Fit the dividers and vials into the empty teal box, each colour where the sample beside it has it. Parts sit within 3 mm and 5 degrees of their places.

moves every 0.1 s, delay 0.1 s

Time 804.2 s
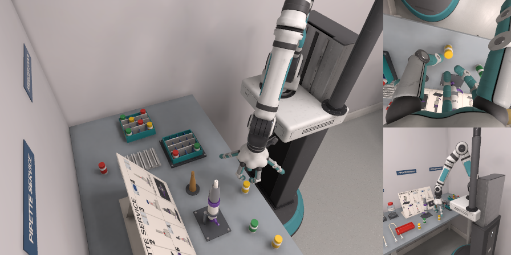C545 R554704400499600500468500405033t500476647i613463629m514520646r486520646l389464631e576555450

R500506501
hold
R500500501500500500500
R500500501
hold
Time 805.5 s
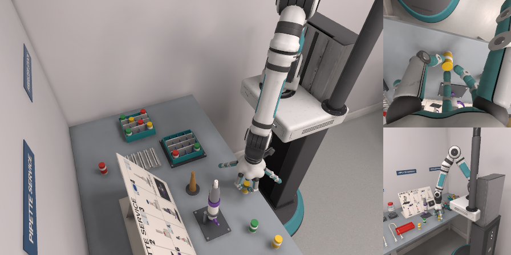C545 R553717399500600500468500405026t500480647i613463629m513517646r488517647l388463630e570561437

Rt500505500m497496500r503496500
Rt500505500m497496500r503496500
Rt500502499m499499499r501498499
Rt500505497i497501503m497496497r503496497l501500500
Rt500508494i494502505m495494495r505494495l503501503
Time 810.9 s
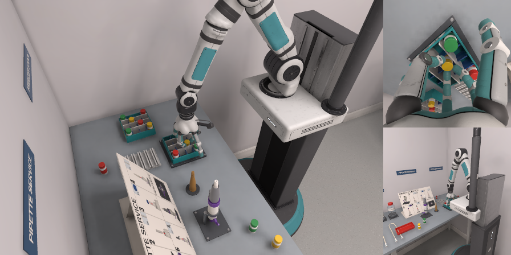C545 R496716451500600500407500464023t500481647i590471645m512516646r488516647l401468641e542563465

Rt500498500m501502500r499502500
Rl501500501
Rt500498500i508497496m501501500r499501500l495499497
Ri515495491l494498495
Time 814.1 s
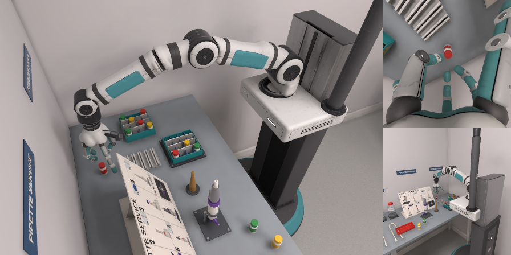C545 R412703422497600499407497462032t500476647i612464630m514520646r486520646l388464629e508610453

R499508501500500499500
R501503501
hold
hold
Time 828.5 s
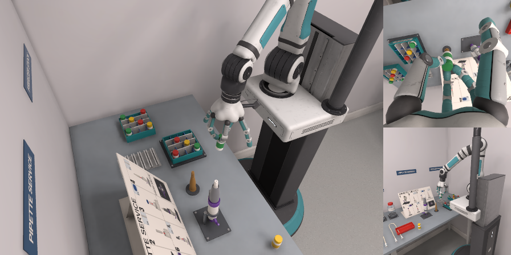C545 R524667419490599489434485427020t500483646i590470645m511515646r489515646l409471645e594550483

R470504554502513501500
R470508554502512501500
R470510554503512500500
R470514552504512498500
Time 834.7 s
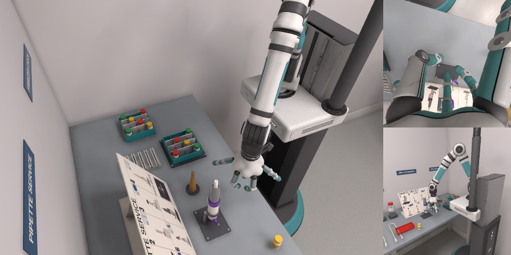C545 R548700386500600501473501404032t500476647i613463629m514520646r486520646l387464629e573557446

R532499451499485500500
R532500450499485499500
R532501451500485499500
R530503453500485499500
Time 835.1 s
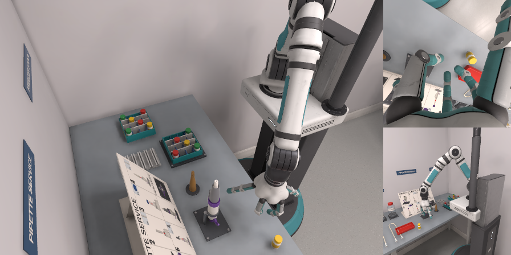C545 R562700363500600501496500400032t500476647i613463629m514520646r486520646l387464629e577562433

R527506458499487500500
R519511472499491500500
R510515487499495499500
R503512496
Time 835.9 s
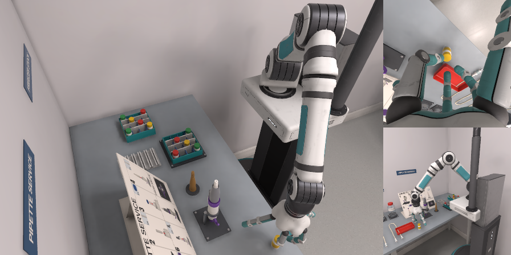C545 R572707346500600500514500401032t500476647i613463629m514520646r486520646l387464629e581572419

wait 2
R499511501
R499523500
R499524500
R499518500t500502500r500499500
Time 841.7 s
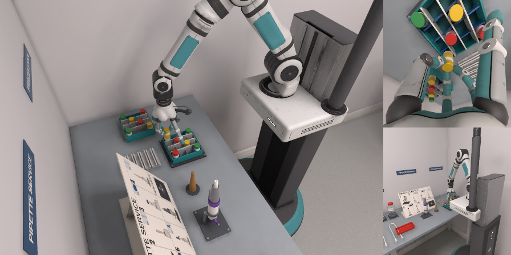C545 R475708461500600500408500460021t500483646i600467640m511516646r489515647l410471644e538565470

R501516500
R501517500
R501515501
R501508501
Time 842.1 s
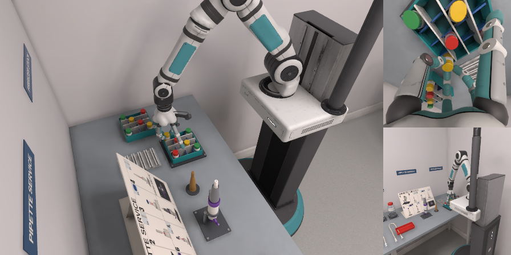C545 R474716460500600500408500460021t500483646i600467640m511516646r489515647l410471644e532570469

hold
hold
hold
Rt500504498m498497498r503497498
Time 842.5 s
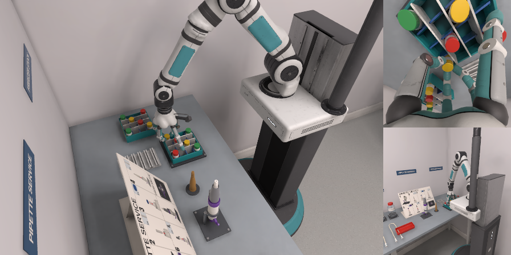C545 R474717460500600500408500460021t500483646i600467640m512516646r489515647l410471644e532570469

Rt500501499m499499499r501499499
Rt500499500m500501500r499500500
Rr499501500
Rt500499500m500501500
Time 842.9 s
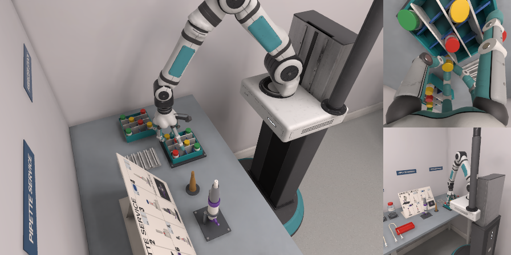C545 R474717460500600500408500460023t500482647i600467640m512517646r488516647l410471644e532570469

Rm501501500r499501500
Rt500498500m501502500r499502500
hold
Rt500497500i505498496m501501500l491497495
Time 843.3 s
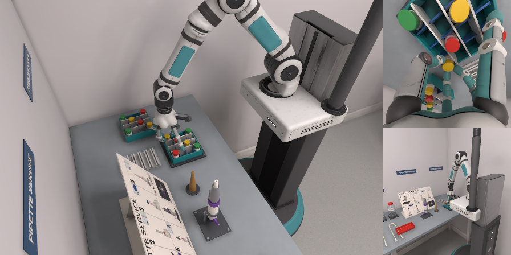C545 R474717460500600500408500460027t500480647i600467640m513519646r487517647l410471644e532570469

Ri509497493l487496492
R500497501m500499501l483495489
R500489501i504499496l487496491
R501479500t500498500i504499496m501501500r499502500l490497493
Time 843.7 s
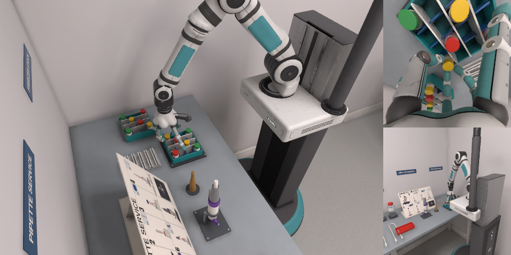C545 R474716461500600500408500460029t500478647i607465634m513519646r487518647l395466636e532570469

R505467498499500504500t500494500m503504500r497505500
R509457495498500509500t500491500i504499497m505507500r495507500l497499497
R512451492497500514500t500492500m505507500r495507500
R514450490496500517500t500495500
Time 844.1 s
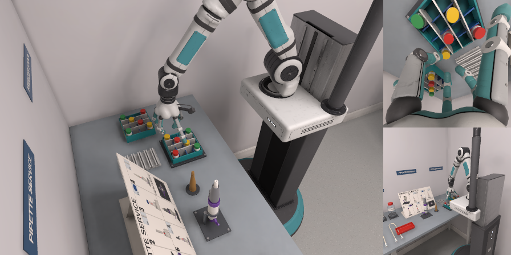C545 R477697458487599497409487460044t500469647i607465634m517524646r483524646l390464631e551558471

R516456488495500519500i504499497
R516464488494500519500i504499496l498499498
R513477491495500515500i504498496
R509489494496500510500
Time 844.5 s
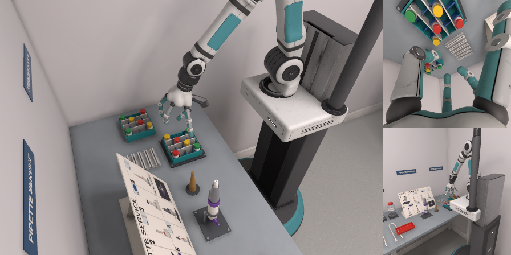C545 R482682453462592491416462462049t500467647i611464631m519527646r481527647l391465633e571551474

R504496497498500505500l496499496
hold
hold
hold
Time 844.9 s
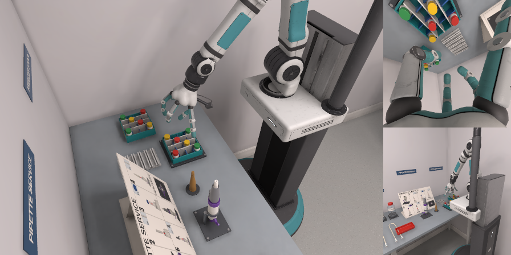C545 R484680452456589489419456463049t500467647i613463629m519527646r481527647l391465633e578550475

hold
R500500501
hold
R500500501
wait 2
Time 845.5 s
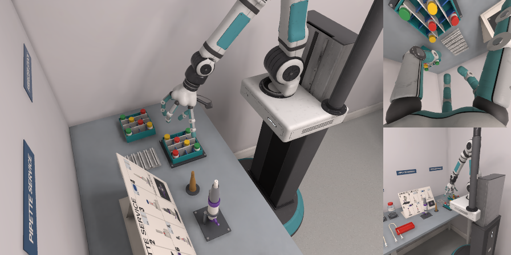C545 R483681452456589489418456463049t500467647i613463629m519527646r481527647l391465633e578550475

hold
hold
hold
hold
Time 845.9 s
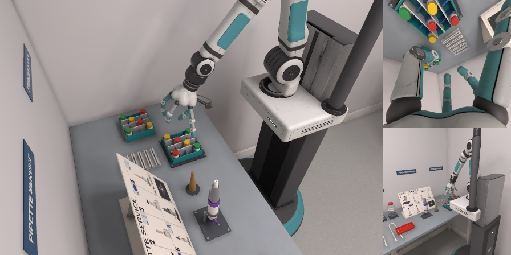C545 R483681452456589489418456463049t500467647i613463629m519527646r481527647l391465633e578550475

hold
hold
hold
hold
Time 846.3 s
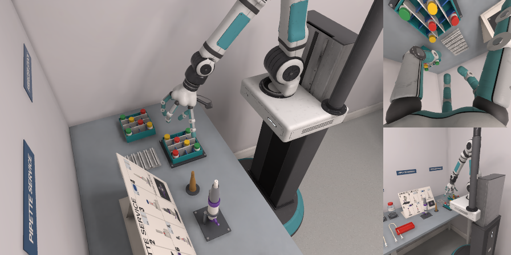C545 R483681452456589489418456463049t500467647i613463629m519527646r481527647l391465633e578550475

done
